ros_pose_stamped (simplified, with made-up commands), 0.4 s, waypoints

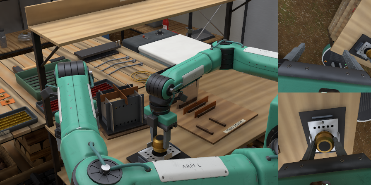R 517 47 83, 0 0 -100, -98 21 0, 49. L 579 349 225, 0 0 -100, 0 -100 0, 110. Base. Camera -44 914 820, 53 -71 -47, -81 -59 -2
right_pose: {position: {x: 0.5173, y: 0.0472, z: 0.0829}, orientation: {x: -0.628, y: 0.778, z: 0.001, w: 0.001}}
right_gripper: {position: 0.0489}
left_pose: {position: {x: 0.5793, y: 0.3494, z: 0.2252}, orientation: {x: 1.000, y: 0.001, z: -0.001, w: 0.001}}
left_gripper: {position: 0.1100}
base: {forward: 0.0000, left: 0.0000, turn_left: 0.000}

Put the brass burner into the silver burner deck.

right_pose: {position: {x: 0.5189, y: 0.0520, z: 0.0810}, orientation: {x: -0.629, y: 0.778, z: 0.001, w: 0.003}}
right_gripper: {position: 0.0396}
left_pose: {position: {x: 0.5791, y: 0.3487, z: 0.2256}, orientation: {x: 1.000, y: 0.001, z: -0.001, w: 0.001}}
base: {forward: 0.0000, left: 0.0001, turn_left: 0.000}
